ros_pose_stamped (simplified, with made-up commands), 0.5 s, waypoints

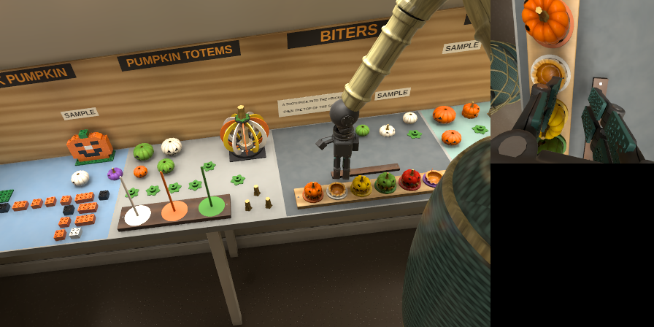R 628 -199 84, 0 0 -100, 70 -71 0, 43. Base. Camera -64 557 1054, 65 -37 -67, -58 -81 -12
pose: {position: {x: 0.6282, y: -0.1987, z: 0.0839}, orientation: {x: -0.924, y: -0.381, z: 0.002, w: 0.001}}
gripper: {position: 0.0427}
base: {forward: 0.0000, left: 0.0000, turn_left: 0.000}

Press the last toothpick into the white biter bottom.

pose: {position: {x: 0.6607, y: -0.2552, z: 0.0616}, orientation: {x: -0.924, y: -0.381, z: 0.005, w: 0.003}}
gripper: {position: 0.0156}
